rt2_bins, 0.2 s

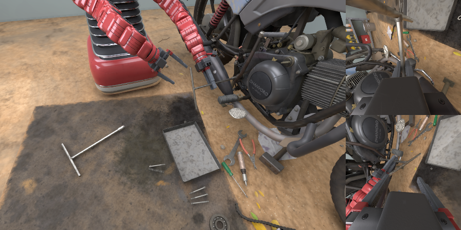R 580 176 347, 12 74 -67, 13 -68 -73, 80. L 626 351 263, 80 16 -57, -57 -9 -82, 10. Camera 1141 -82 794, -59 26 -77, 35 93 4

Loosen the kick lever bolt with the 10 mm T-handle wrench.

0 128 128 128 128 128 128 0 123 128 126 132 129 118 255
